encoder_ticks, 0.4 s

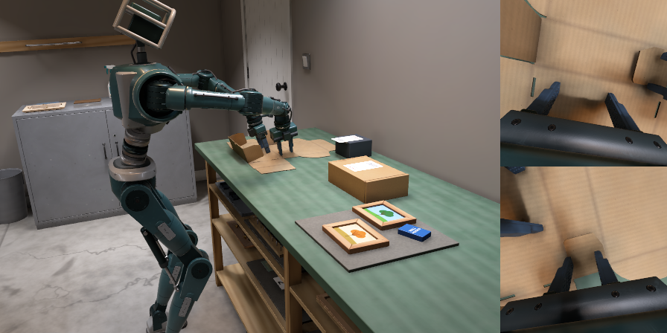R joints 82 15 -100 64 89 -58 -38, 593 -36 26, 19 24 -95, 98 -7 18, 39. L joints 87 23 -109 86 72 -62 68, 539 83 17, 29 -2 -96, -6 -100 0, 80. Torso joints 410. Base. Camera -167 -1751 560, 31 90 -30, 94 -34 -5
2977,2224,912,2775,3057,1390,1617,39,3035,2306,806,3032,2863,1340,2822,80,410,0,0,2048

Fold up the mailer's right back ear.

3039,2222,877,2786,3040,1283,1642,92,3022,2303,801,3019,2864,1351,2813,80,408,0,0,2048
